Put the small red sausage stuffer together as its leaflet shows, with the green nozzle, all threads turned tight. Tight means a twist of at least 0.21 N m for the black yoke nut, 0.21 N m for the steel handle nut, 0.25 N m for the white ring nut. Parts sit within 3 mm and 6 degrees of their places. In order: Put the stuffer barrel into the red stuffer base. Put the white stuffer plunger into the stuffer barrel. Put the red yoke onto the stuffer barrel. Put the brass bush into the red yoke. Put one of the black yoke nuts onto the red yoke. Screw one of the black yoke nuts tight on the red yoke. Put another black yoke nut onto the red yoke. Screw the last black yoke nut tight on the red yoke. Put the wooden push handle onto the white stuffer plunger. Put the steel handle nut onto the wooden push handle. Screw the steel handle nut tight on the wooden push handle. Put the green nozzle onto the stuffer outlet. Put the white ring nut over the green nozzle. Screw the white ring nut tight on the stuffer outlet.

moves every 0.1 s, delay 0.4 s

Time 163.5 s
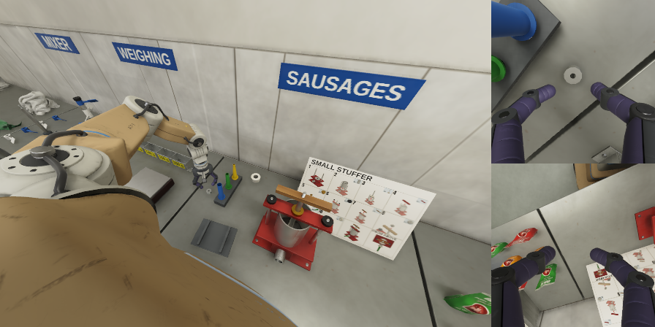C545 R601579236500600500437500577040t500471646i500528646e613495184 L451663381500600500405500469041t500529646i500472646e430552349 E540545

L501519498
L500508498
hold
hold
hold
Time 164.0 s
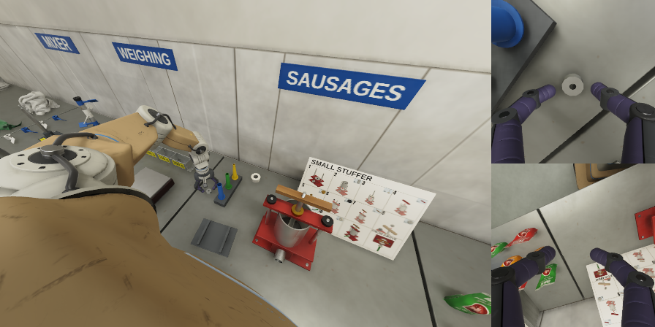C545 R601579236500600500437500577040t500471646i500528646e613495184 L451672380500600499404500471041t500529646i500472646e435559348 E540545

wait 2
L500499500t500488500i500511501
L499499500
Lt500494499i500510500
Lt500498499i500503499
L500498499t500493498i500508497
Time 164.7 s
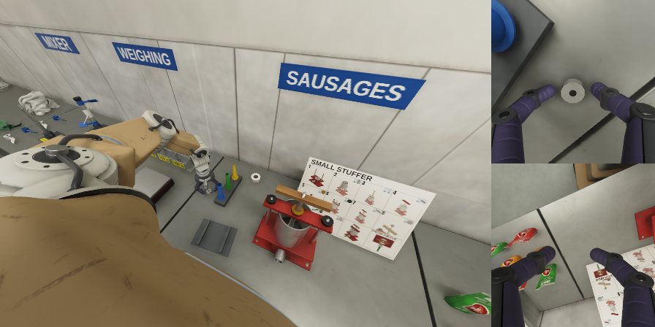C545 R601579236500600500437500577040t500471646i500528646e613495184 L451675380500600500404500472041t500529646i500472646e436561348 E540545

Lt500488496i500514494
Lt500485494i500520492
hold
hold
R497499504503496500500 L500486499t500487495e497487504
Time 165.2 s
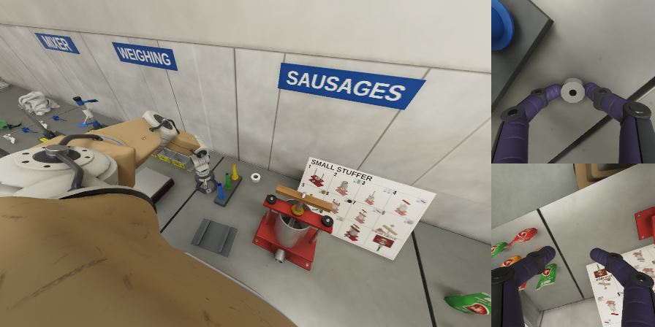C545 R601579236500600500437500577040t500471646i500528646e613495184 L451675380500600500404500472023t500519646i500480647e436561348 E540545

R495499510506491501500 L501472498
R492500516509486502500 L505457496
R490500520511483502500 L511449494499500501500
R489501523512482502500 L517445492
R489501524512481503500 L523447489499501502500
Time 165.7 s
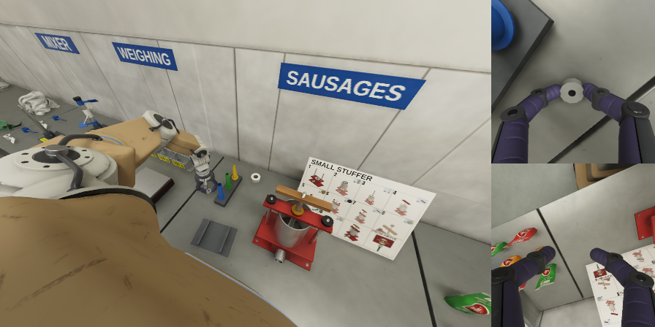C545 R600579236500600501435499576040t500471646i500528646e613495184 L451673380500600500404500472021t500518646i500481646e436560348 E540545

R489500524513481503500 L527450486
R489500523513482502500 L529453484
R489501523513481502500 L532454480498501501500e511478503
R489501524513481502500 L534456478e517480504
R489501524513481503500 L535458477499501501500e520481504
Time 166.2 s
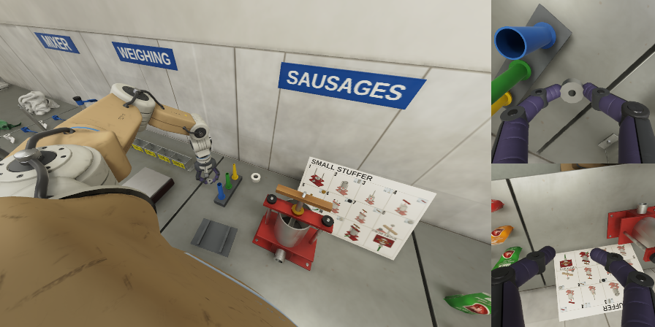C545 R596579248494598518417485553040t500471646i500528646e615499184 L458649378499600500404499472021t500518646i500481646e427543350 E540545

R488501523513482503500e505511504 L535460476499501500500e521481504
R488501523513482502500 L536461474498502500500e525476503
R488500524514482502500 L536462473498502500500e528474502
R487501523514482502500 L535464472499502500500e532470499
R488501523513482502500 L536464473499502500500e531471497
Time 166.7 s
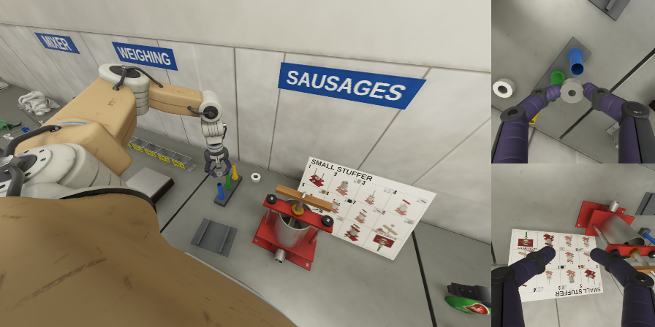C545 R590580262482592534405474519040t500471646i500528646e618504185 L474627369498600499404498474021t500518646i500481646e431533351 E540545

R488501523513482502500 L536464472499502499500e532469494
R487502524514482502500 L536463471498502499500e532472492
R486502523514482502500 L535465471499502499500e531471489
R486502523513482502500 L535466471499502499500e532472486
R486502523513482502500 L534466470499503499500e532474485
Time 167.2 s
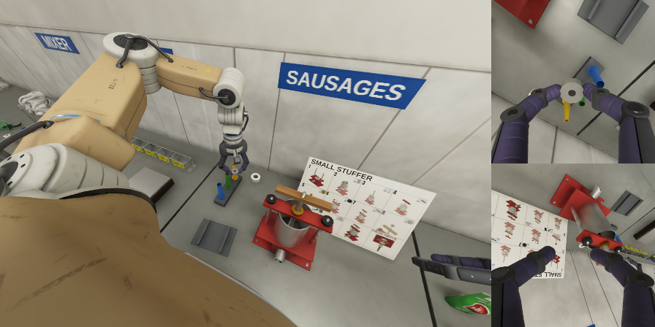C545 R583581275466582545406471482040t500471646i500528646e620510189 L491609356498600498403498477021t500518646i500481646e443519351 E540545

R486503523514482502500 L535466470e531476483
R485504522514483502500 L534467470500502499500e531475479
R484505521514483503500 L535467469500502499500e531476476
R483505520513483502500 L535468468500502499500e532480475
R483506520513483502500 L536471468501502499500e533484474
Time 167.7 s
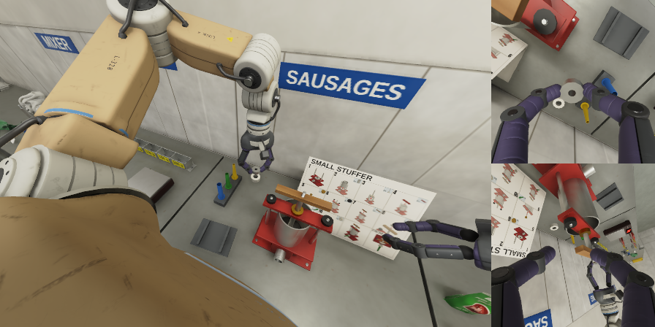C545 R576582288448570548419476446040t500471646i500528646e622516199 L510592341500600497402499481021t500518646i500481646e458504345 E540545

R483507518512485502500 L533477471501502499500e532489474
R484507514511486502500 L529484474501502500500
R486506510509490501500 L522494479
R490504506506493501500 L515501486500501500500
R493502503 L507503492500501500500
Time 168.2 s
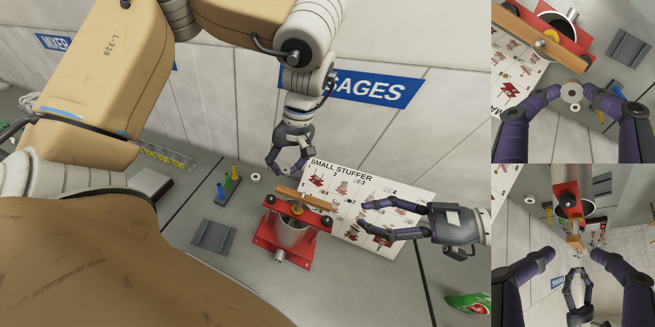C545 R568585299431557544441490420040t500471646i500528646e620524212 L528576325501600498401501484021t500518646i500481646e473493332 E540545

R496499501501499500500
hold
L498499500500500499500
R499499499 L498499500
hold
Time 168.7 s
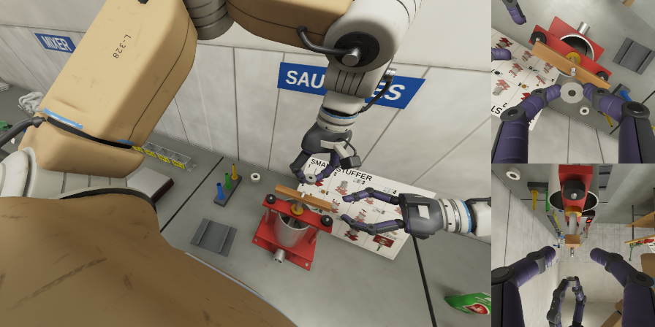C545 R562588304422550538456499410040t500471646i500528646e617530220 L539573316500600499401500487021t500518646i500481646e484492324 E540545

hold
hold
L497499499
R498498500 L496499500
hold
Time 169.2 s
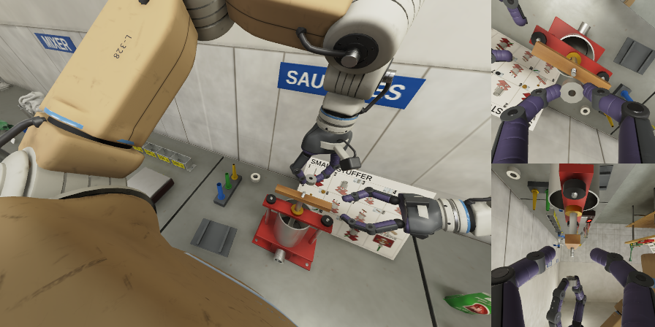C545 R562588304422550538456500410040t500471646i500528646e617530220 L539573316501600499401500487021t500518646i500481646e484492324 E540545

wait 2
R493502502 L498504499
R487505504 L498510498
R481509507 L498516499
R478511509 L498519499501500499500
R481509508 L498516499
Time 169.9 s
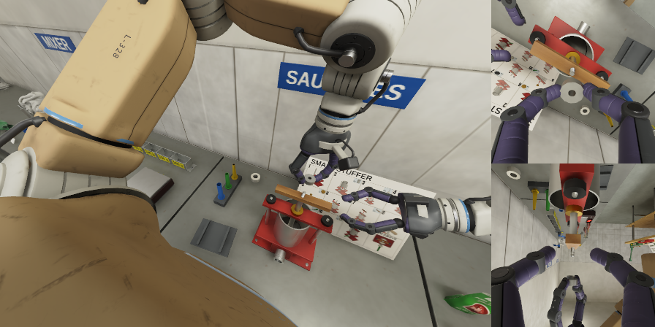C545 R562588304422550538456500410040t500471646i500528646e617530220 L538573316501600499401500487021t500518646i500481646e484492325 E540545

R487505505 L499510499
R494501502 L499503499
hold
hold
hold
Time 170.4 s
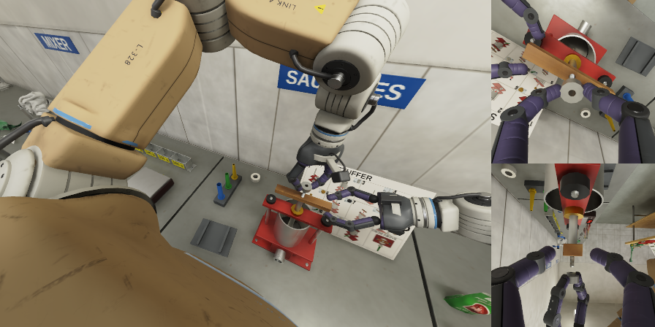C545 R554592308422550538456500410040t500471646i500528646e614533226 L538581316501600500401501487021t500518646i500481646e485496327 E540545

L498499499
R498499499 L498501499
L499503499
L499504499
L499504499
L498504499
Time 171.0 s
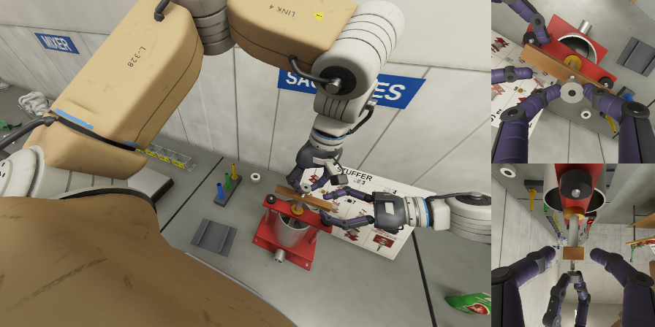C545 R553593309422550538456500410040t500471646i500528646e614534227 L538583316501600500401501487021t500518646i500481646e485497328 E540545

L498504499
L498504499
L499504499
L499504499
L498503499
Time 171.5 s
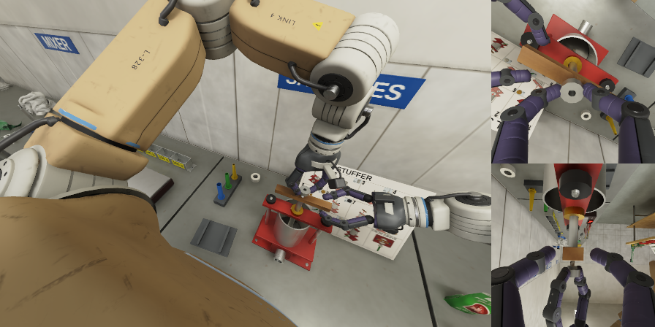C545 R553593309422550538456500410040t500471646i500528646e613534227 L538585316501600500401501487021t500518646i500481646e486498328 E540545

L498499499
hold
hold
hold
hold
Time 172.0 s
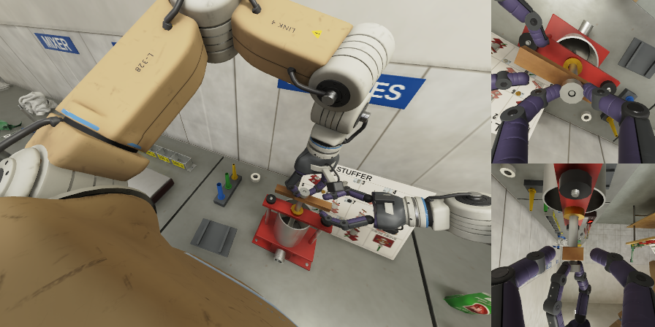C545 R553593309422550538456500410040t500471646i500528646e613534227 L538587316501600500401501487020t500517645i500481646e486500329 E540545

hold
Ri500499500 L498499500500504500500
Rt500511500i500488500 L498499500500522500500
L498499500500542500500
Rt500511500i500488500 L499499499501552500500
Rt500502500i500495499 L499499499501556500500e502491491
Rt500510496i500484493 L499499499501555500500
Rt500519491i500472485 L499499498501555500500
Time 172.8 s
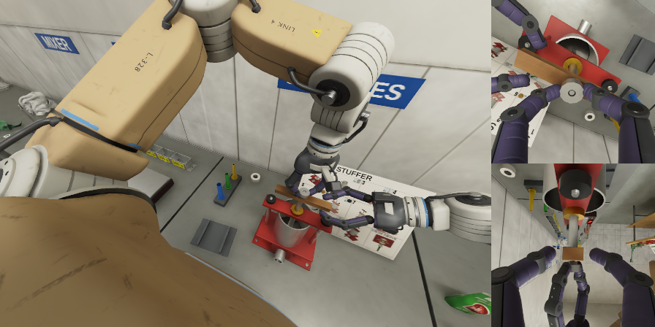C545 R553593309422550538456500410034t500474646i500525647e613534227 L538587316501600500400501499021t500517646i500481646e486499329 E540545

Rt500524488i500466481 L499499498501556500500
Ri500467482 L499499498501556500500e502491490
Rt500524488i500467481 L498499499501557500500
L498499499501557501500
L498499499501556501500
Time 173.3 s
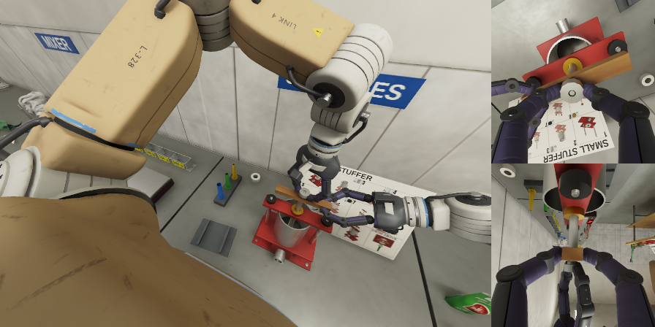C545 R553593309422550538456500410016t500483645i500515646e614534227 L538587316501600500441501581021t500518646i500481646e486495325 E540545

L498499499501552500500
L498499499500534500500
L498499499e502498496
hold
hold
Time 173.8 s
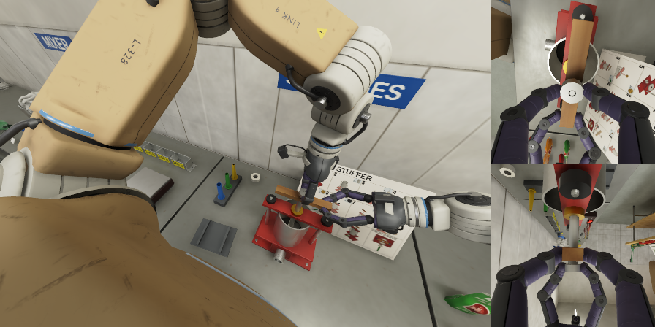C545 R553593309422550538456500410015t500483645i500515645e613534227 L538587316501600500535499594021t500518646i500481646e486491321 E540545

Lt500490497i500515494
Lt500497499i500505498
Lt500501500i500499500
Lt500503499i500497500
Lt500504499i500495500
Lt500509500i500492500
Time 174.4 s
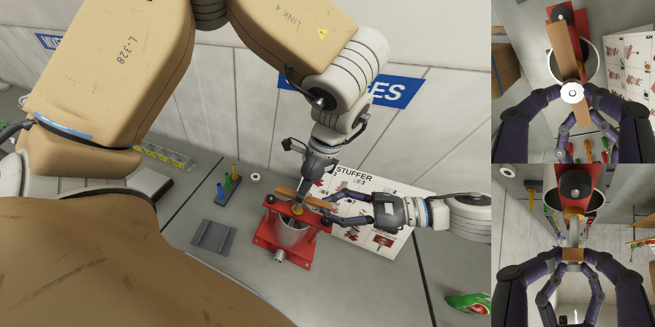C545 R553593309422550538456500410015t500483645i500515645e613534227 L538587316501600500561499579021t500519646i500481646e486489319 E540545

Lt500508500
Lt500504500
L501499500
L511498501
L517497504500500501500
L502497512e504508504
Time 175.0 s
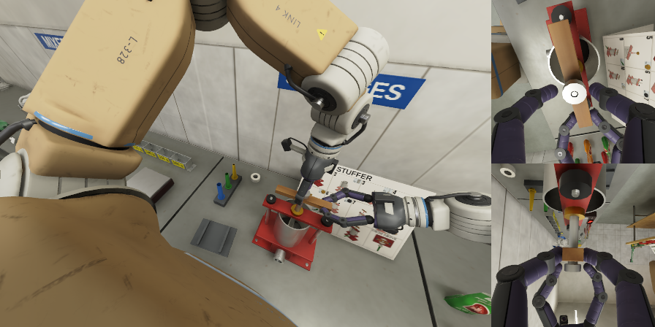C545 R553593309422550538456500410015t500483645i500515645e614534227 L538587316501600500561499579039t500528646i500473646e486489319 E540545

L479498517e485502517
R497499499 L466499502i500502500e478496518
L470499481i500505500e484493507
L496498469i500502500
L520498473
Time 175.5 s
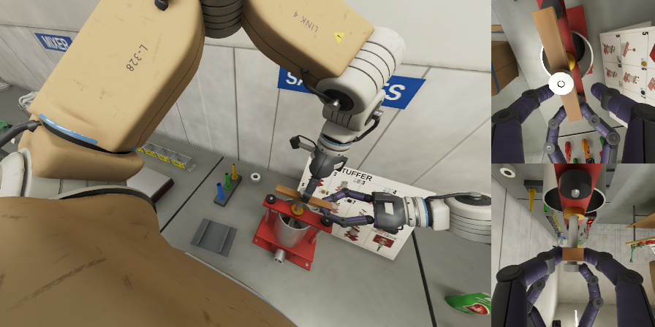C545 R553593309422550538456500410015t500483645i500515645e613534227 L542586318500600500561500579042t500529646i500470646e489491318 E540545

L532499494t500499500
L526500516t500494500
L501499530
L477499527t500499500
L466499504
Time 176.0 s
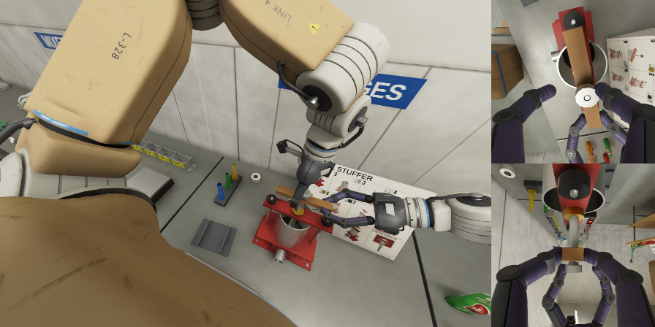C545 R553593308422550538456500410015t500483645i500515645e614534226 L537586312500600501560499580045t500534646i500472647e486489320 E540545

R498498499 L472499480
L496498467e506496491
L520498472e523502482
L532499494e526509484
L527500516t500494499
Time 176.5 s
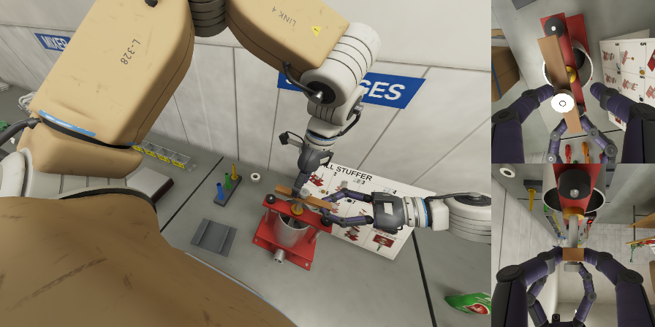C545 R552593309422550538456500410015t500483645i500515645e614534227 L536587320500600500560500580041t500528646i500471647e484490323 E540545

L502499530
L478499526
L466499503
L472499480
L496498468
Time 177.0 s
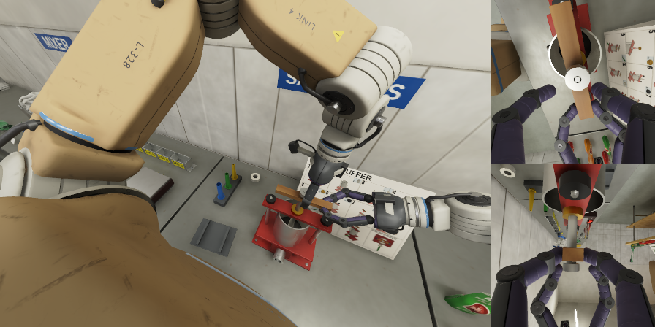C545 R553593309422550538456500410015t500483645i500515645e613534227 L542586314499600500560500580041t500529646i500472647e489491318 E540545

L520498473
L532499495t500499500
L528500516t500494499e520510491
L502499529
L478499526
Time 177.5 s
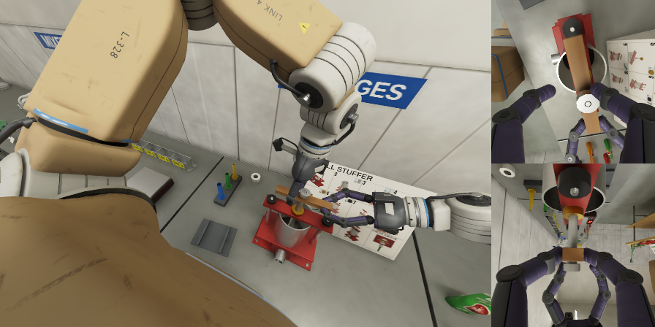C545 R553593309422550538456500410015t500484645i500515645e614534226 L534586314500600501560499580041t500529646i500472647e484489322 E540545

L466499503i500501500e477499520
L471499481
L495499468
L520499473
L532499494
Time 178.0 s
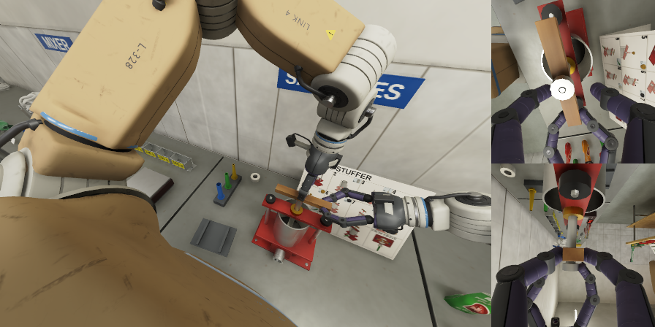C545 R552593309422550539455500410015t500483645i500515645e613534227 L539587320500600500561500580043t500528646i500469647e486491321 E540545

L526499516
L502499530
L477499526
L466499504
L472499479i500504499e486491504
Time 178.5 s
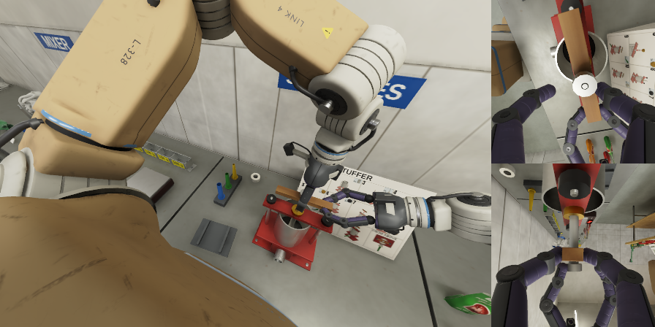C545 R553593309422550538456500410015t500483645i500515645e614534227 L540587311500600500560500580042t500531646i500472647e488492320 E540545

L496499467
L520498473
L532499494t500498500
Ri500467482 L527500516
L502499529
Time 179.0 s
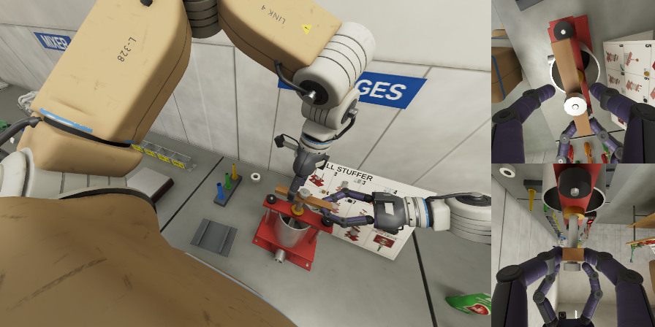C545 R553593309422550538456500410015t500483645i500515645e614534226 L533587316500600500561500580040t500528646i500472647e483491324 E540545

L479499526
L479498505i500501500
L491499486
L501499482
hold
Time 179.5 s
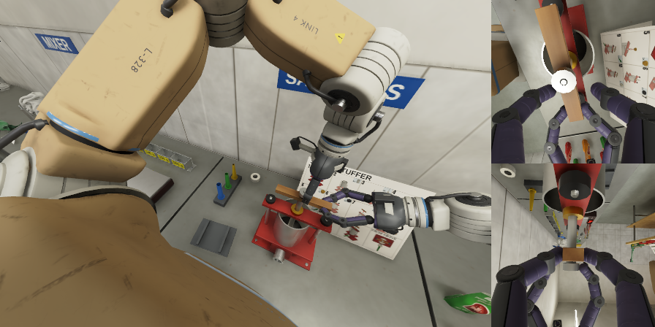C545 R552593309422550539456500410015t500483645i500515646e613534227 L542587318499600500561501580041t500529646i500471646e489493321 E540545

hold
hold
hold
hold
L511499502
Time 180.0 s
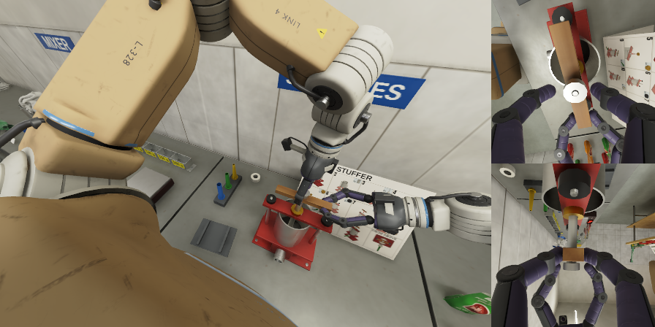C545 R553593309422550538456500410015t500484645i500516646e613534227 L538587316500600500561500580040t500528646i500472647e486492322 E540545

L520499506
L505499514
L480498518e485495510
L466499503
L470499480i500507499
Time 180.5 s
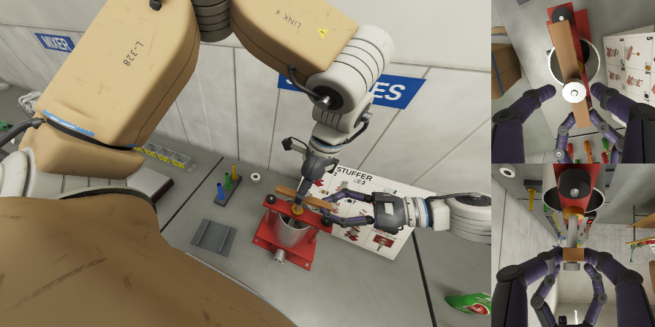C545 R553593309422550538456500410015t500484645i500516646e614534227 L540587316500600500561500580040t500528646i500472647e488493322 E540545

L494499468i500502500
L519498472
L532499495
L527499516
L502499530
